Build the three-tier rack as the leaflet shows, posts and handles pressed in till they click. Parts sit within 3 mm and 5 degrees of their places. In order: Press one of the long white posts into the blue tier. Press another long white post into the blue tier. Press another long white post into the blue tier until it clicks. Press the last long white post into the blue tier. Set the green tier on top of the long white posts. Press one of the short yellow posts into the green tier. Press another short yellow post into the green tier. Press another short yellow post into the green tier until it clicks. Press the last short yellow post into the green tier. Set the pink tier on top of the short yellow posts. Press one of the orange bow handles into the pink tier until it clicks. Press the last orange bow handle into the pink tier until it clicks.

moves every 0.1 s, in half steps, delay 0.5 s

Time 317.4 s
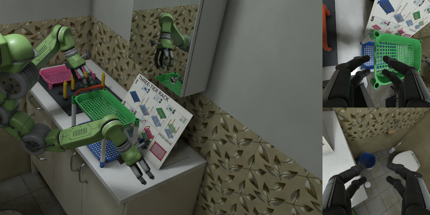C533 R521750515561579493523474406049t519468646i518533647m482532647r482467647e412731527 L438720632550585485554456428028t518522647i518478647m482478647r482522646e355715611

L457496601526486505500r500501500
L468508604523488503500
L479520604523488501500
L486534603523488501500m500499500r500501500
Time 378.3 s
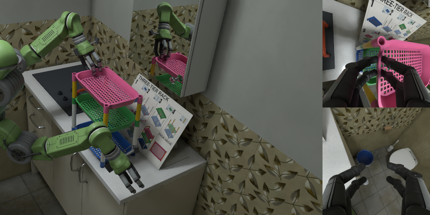C533 R512750502561579493523474406049t519468646i518533647m482532647r482467647e404732514 L452706632551584480552452430003t518517645i518498643m482496645r482513645e364695610

L494492499t500498501
L492478502t500496501
L491458506
L488434513502500500500t500498500
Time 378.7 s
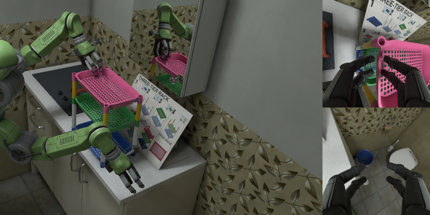C533 R512750502561579493523474406049t519468646i518533647m482532647r482467647e404732514 L452706632551584480552452430028t518526646i518482645m482481646r482521646e364695610

L481436528506498499500
L471472557512496500500
L465516577517494503500
L465550577519494502500
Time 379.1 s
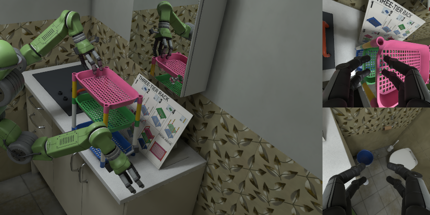C533 R512750502561579493523474406049t519468646i518533647m482532647r482467647e404732514 L451700632551584481552452430028t518522647i518479646m482478646r482522646e365692611

L469570570516496501500
L472580563515496501500
L474582561515496501500i500499500m500499500r500501501
L471582559516496501500
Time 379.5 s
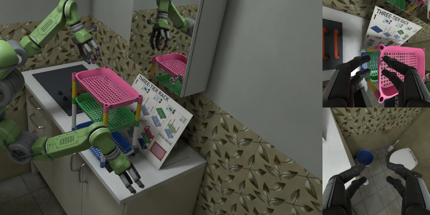C533 R512750502561579493523474406049t519468646i518533647m482532647r482467647e404732514 L446696643551585488554458427027t518522647i518479646m482478646r482522646e363688614

L471582559516494501500
L473584559515494501500
L473584559515496501500
L473582559514496499500
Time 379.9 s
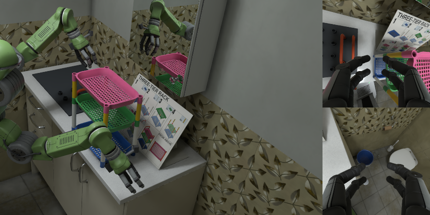C533 R512750502561579493523474406049t519468646i518533647m482532647r482467647e404732514 L441712658550586499557466425028t518522647i518478646m482478646r482522646e358698616

L473580559514496499500
L476580554514496499500
L482570542512496500500
L491554526
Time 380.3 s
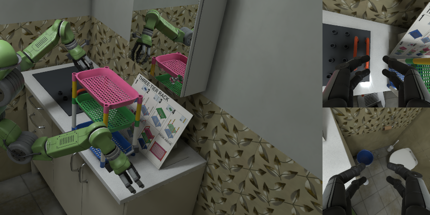C533 R512750502561579493523474406049t519468646i518533647m482532647r482467647e404732514 L435730671549586510559475423028t518522647i518478646m482478646r482523647e353709616

L498534513504498499500
L501514504
hold
hold
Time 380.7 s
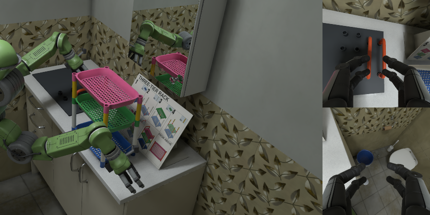C533 R512750502561579493523474406049t519468646i518533647m482532647r482467647e404732514 L431747683549585520561482423028t518522647i518478646m482478646r482523647e349717617

hold
L502510500
L507524503500500502500r500499500
L507532503i500501500m500501500
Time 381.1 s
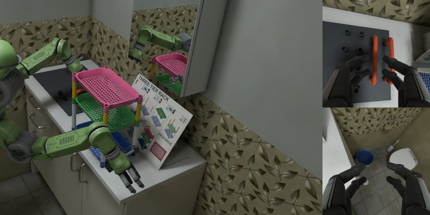C533 R512750502561579493523474406049t519468646i518533647m482532647r482467647e404732514 L431752685549584521562484423028t518522647i518478646m482478646r482523647e349718617

L507534503t500499500i500502500m500502500r500498500
L504532501502500500500t500494498i500508498m500508498r500491497
L502530500t500498500i500502500m500501500r500497500
L500528500t500496500i500504500m500503500r500496500
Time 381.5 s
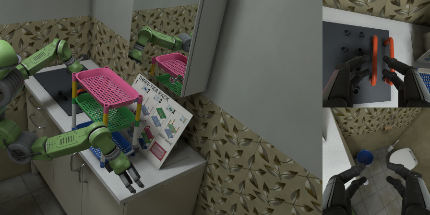C533 R512750502561579493523474406049t519468646i518533647m482532647r482467647e404732514 L432755685549585522562484423028t518522647i518478646m482478646r482522647e349719617

L500524502t500497501i500503501m500502501r500498501
Lt500496501m500503501r500496501
Lt500496500i500504500m500504500r500496500
L498498498t500495500i500505500m500505500r500495500
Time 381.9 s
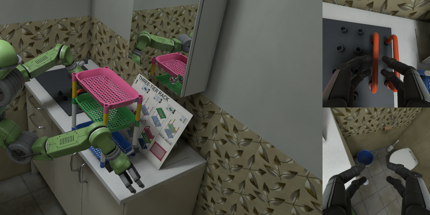C533 R512750502561579493523474406049t519468646i518533647m482532647r482467647e404732514 L434762685548585522562485423020t518518646i518482646m482482645r482517645e350720617

Lt500499500i500502500m500505500r500494500
Li500500499m500504500r500495500
Li500500499m500505500r500494500
Lm500505500r500495500
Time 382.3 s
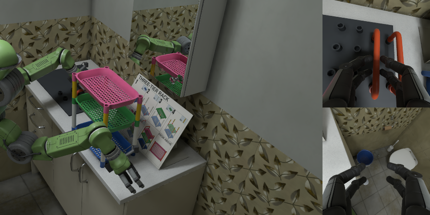C533 R512750502561579493523474406049t519468646i518533647m482532647r482467647e404732514 L434765686548585522562485423014t518515647i518485647m482484647r482514647e350723617

Lm500505500
Lt500497499i500501500r500498499
Lt500480490i500526487m500525485r500474484
Lt500465477i500546467m500544463r500455461
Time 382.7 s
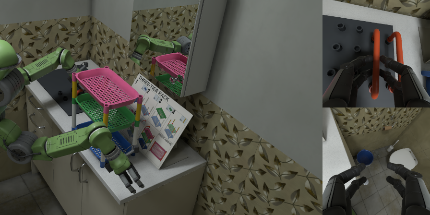C533 R512750502561579493523474406049t519468646i518533647m482532647r482467647e404732514 L434765685548585522562485423013t518514647i518485647m482490647r482508647e350723617

Lt500459467i500554449m500550445r500449443
Lt500460469m500549448r500450445
Lr500450446
hold
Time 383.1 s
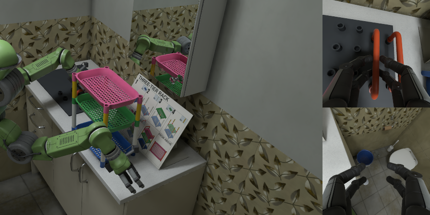C533 R512750502561579493523474406049t519468646i518533647m482532647r482467647e404732514 L434765685548585522562485423010t518512646i518486646m482494646r482505646e350723617

hold
L498482498
L498464498
L502444489
L506428478
L512412469
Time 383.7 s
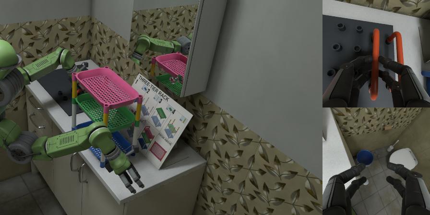C533 R512750502561579493523474406049t519468646i518533647m482532647r482467647e404732514 L434765685548585522562485423007t518510645i518486645m482495645r482504645e350723617

L517406462
L518404458
L516404458t500462471
L516402458
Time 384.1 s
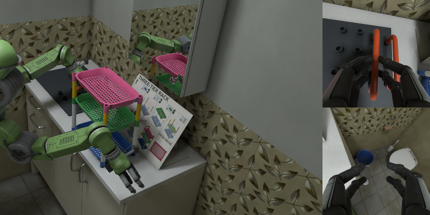C533 R512750502561579493523474406049t519468646i518533647m482532647r482467647e404732514 L435757684548585522562485423007t518510645i518486645m482495645r482504645e351721617

L516402458498502500500
L516404460
L516404458
L516402458
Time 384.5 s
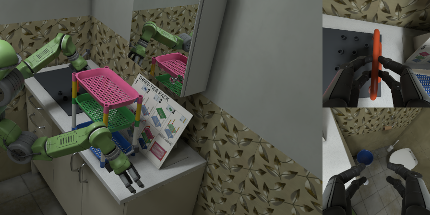C533 R512750502561579493523474406049t519468646i518533647m482532647r482467647e404732514 L438737676548585523562485423007t518510645i518486645m482495645r482504645e355714615

L516402458
L516402458
L517406456
L521412445
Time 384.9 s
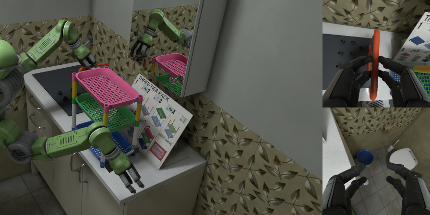C533 R512750502561579493523474406049t519468646i518533647m482532647r482467647e404732514 L442716667548585522562485423007t518510645i518486645m482495645r482504645e361704614

L524420436
Re502498500 L528434427e548474476
L534448417
L539466410
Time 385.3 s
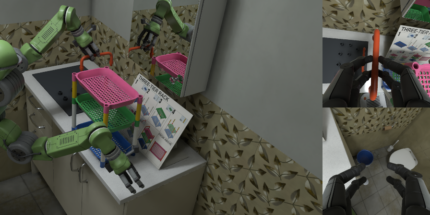C533 R512750502561579493523474406049t519468646i518533647m482532647r482467647e404732514 L447696658548585522562485423007t518510645i518486645m482495645r482504645e367690612

L538478406
L537492403i500554448
L537496403500502498500
L539498402
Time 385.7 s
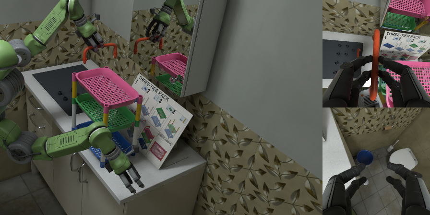C533 R512750502561579493523474406049t519468646i518533647m482532647r482467647e403732514 L453681644548585522562485423007t518510645i518486645m482495645r482504645e375682606

L540498404
L540500404
L540500404
L540498404
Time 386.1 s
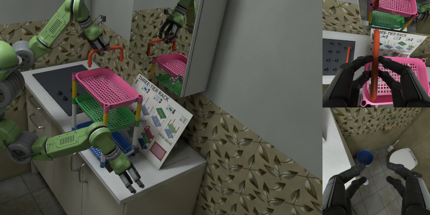C533 R512750502561579493523474406049t519468646i518533647m482532647r482467647e403732514 L462677623548585522562485423007t518510645i518486645m482495645r482504645e381679595

L540496404
L537498403
L538498405500502498500t501462472
L536502409
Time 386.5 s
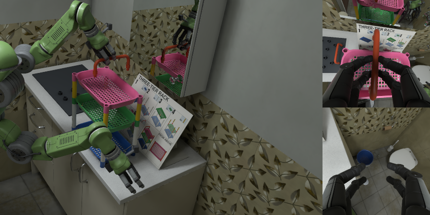C533 R512750502561579493523474406049t519468646i518533647m482532647r482467647e403732514 L472677603548585521561485422007t518510645i518486645m482495645r482504645e386676583

L533508420
L518520447
L505526476
L499518496
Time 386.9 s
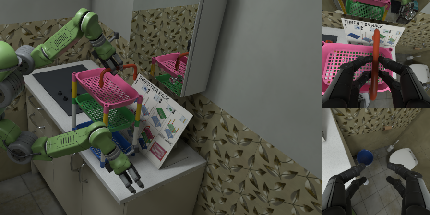C533 R512750502561579493523474406049t519468646i518533647m482532647r482467647e403732514 L481677582548585521561485422007t518510645i518486645m482495645r482504645e390670571

hold
hold
hold
L495502497503502504500
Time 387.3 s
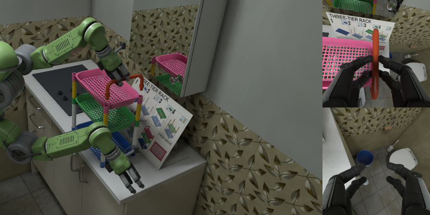C533 R512750502561579493523474406049t519468646i518533647m482532647r482467647e403732514 L487680568548585521561485422007t519510645i518486645m482495645r482504645e392668565

L495504497505502505500
L496504499507502505500
L496504499505502505500
L496500499503500504500i500553447
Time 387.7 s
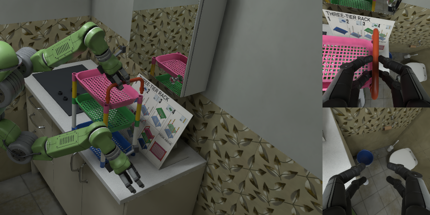C533 R512750502561579493523474406049t519468646i518533647m482532647r482467647e403732515 L488682568549585521561484422007t519510645i518486645m482495645r482504645e392669565

Lt499463473
L494498501
hold
Re496488501
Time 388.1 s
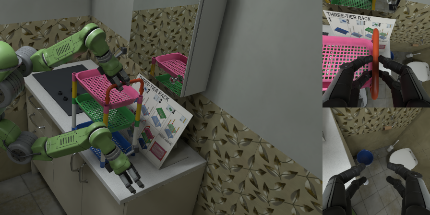C533 R512750502561579493523474406049t519468646i518533647m482532647r482467647e403732514 L488683567546586523560489421007t519510645i518486645m482495645r482504645e392667564

L496504501
L494510501
L494518501
L496514501
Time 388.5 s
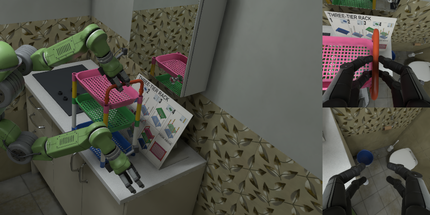C533 R512750502561579493523474406049t519468646i518533647m482532647r482467647e403732514 L488683567545586524560490421007t518510645i518487645m482495645r482504645e392667564

L496514499
L496518499498500500500
L496518499
hold
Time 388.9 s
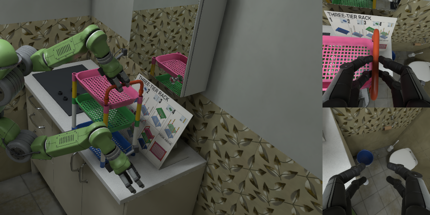C533 R512750502561579493523474406049t519468646i518533647m482532647r482467647e403730515 L487685567545586524560490421007t518510645i518487645m482495645r482504645e392669564

hold
L495508497
L495500497498500502500
L495498497498498498500
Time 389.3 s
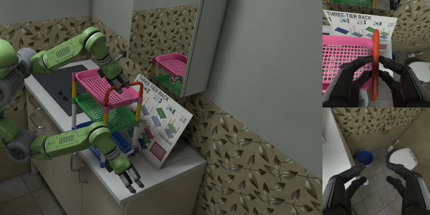C533 R512750502561579493523474406049t519468646i518533647m482532647r482467647e403730515 L488686568547585524560489421007t518510645i518487645m482495645r482504645e392670564

L495496497499496496500
L493496497499496496500
hold
hold
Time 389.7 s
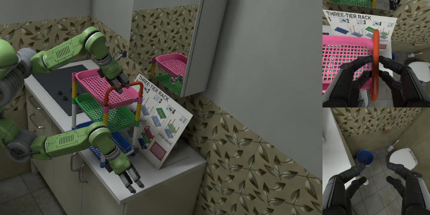C533 R512750502561579493523474406049t519468646i518533647m482532647r482467647e403730515 L488686567546585523560489421007t518510645i518487645m482495645r482504645e392670564

hold
hold
hold
L496500501
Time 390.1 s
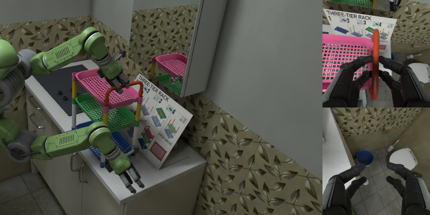C533 R512750502561579493523474406049t519468646i518533647m482532647r482467647e403730515 L487685567548585524561487422007t518510645i518487645m482495645r482504645e391671564

hold
L496498501
hold
hold
hold
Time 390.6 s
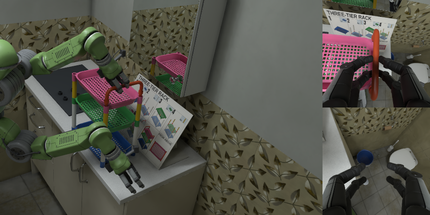C533 R512750502561579493523474406049t519468646i518533647m482532647r482467647e403730515 L488686567548585524561487422007t518510645i518487645m482495645r482504645e391671564

L496492501
L496484499
L494482499498500498500
L494488499496500499500
L496494501498500498500
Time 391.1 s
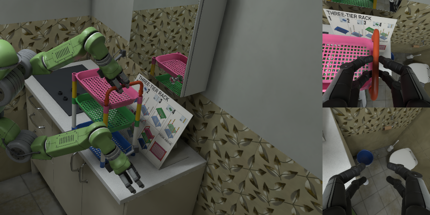C533 R512750502561579493523474406049t519468646i518533647m482532647r482467647e403730515 L488686567548585524561487422007t518510645i518487645m482495645r482504645e392671564

hold
hold
hold
hold
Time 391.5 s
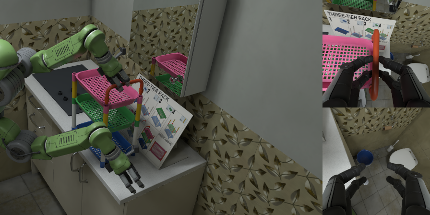C533 R512750502561579493523474406049t519468646i518533647m482532647r482467647e403730515 L487683567548585522561486422007t518510645i518487645m482495645r482504645e392669564

L494504499
L494510499
L494514499
L496516499
L496518499
L496516499
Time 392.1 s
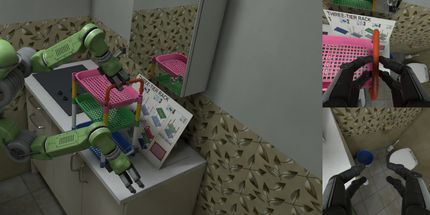C533 R512750502561579493523474406049t519468646i518533647m482532647r482467647e403730515 L488683567548585522561485422007t518510645i518487645m482495645r482504645e392670564

hold
L496502501
hold
hold
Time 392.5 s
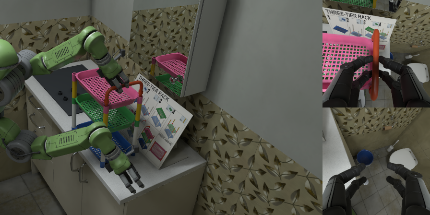C533 R512750502561579493523474406049t519468646i518533647m482532647r482467647e403730515 L487687567548585522561486422007t518510645i518487645m482495645r482504645e391673564

Lt500470482i500546464m500542465r500457463
Lt500489495i500519491m500517491r500482490
Lt500500499i500500501m500501500r500500501
Lt500500499i500499500m500499500r500501500
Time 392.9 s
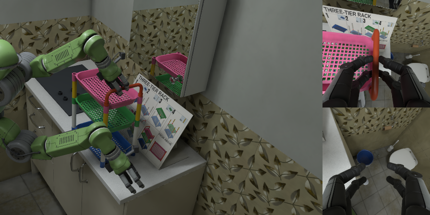C533 R512750502561579493523474406049t519468646i518533647m482532647r482467647e403730515 L488688567548585522561485422007t518510645i518487645m482495645r482504645e391674564

Lt500501499i500498499m500499499r500501499
Li500499499m500499499r500501499
Lt500505500i500495500m500494500r500506500
Lt500509501i500491501m500489501r500513501
Lt500507501i500493501m500489501r500513501
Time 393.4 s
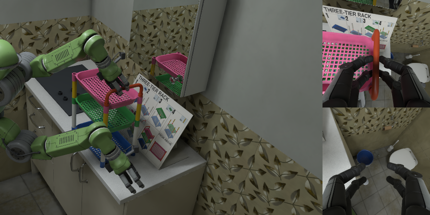C533 R512750502561579493523474406049t519468646i518533647m482532647r482467647e403730515 L488688567548585522561485422011t518513646i518486646m482493646r482505646e391674564

Lt500502501i500497501
Li500501501
L499488506i500502501
L507476513i500502500m500499500
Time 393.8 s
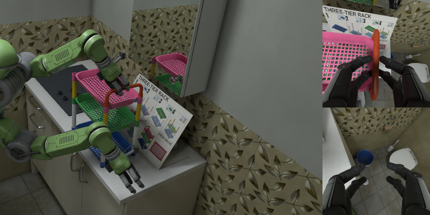C533 R512750502561579493523474406049t519468646i518533647m482532647r482467647e403730515 L488688567548585522561486422019t518516645i518482645m482489645r482509646e391674564

L512464520
L513458524t500501500
L510460520
L507470515
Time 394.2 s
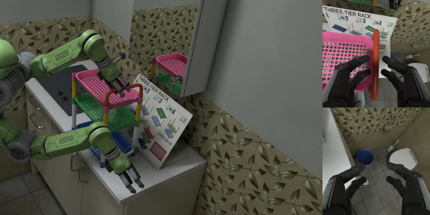C533 R512750502561579493523474406049t519468646i518533647m482532647r482467647e403730515 L488688567548585522561486422027t518521646i518477647m482480646r482520647e391673565

L502484508
hold
hold
L496498499t500497500i500503500m500502500r500497500
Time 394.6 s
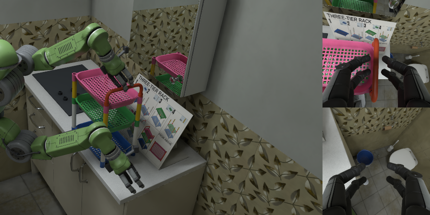C533 R512750502561579493523474406049t519468646i518533647m482532647r482467647e403730515 L491681572548585522561486422026t518521646i518479647m482479646r482521647e393663567

Lt500495500i500505500m500504500r500495500
Lm500504500r500495500
Lt500495500i500505500m500504500r500494500
Lt500495500i500505500m500504500r500495500
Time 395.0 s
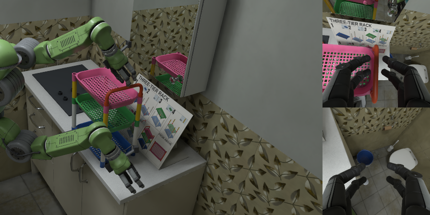C533 R512750502561579493523474406049t519468646i518533647m482532647r482467647e403730515 L492678573548585522561486422027t518521646i518479647m482479646r482521647e394661568

Lt500495500i500505500m500504500r500494500
Lt500495500i500505500m500504500r500494500
Lt500495500i500505500m500504500r500494500
Lt500495500i500505500m500504500r500494500
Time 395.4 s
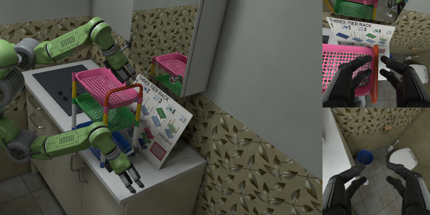C533 R512750502561579493523474406049t519468646i518533647m482532647r482467647e403730515 L492678573548585522561486422016t518516646i518484647m482483646r482515647e394661568

Lt500495500i500505500m500504500
L496500499i500505500m500504500
L496512499m500505500
L494524499m500505500
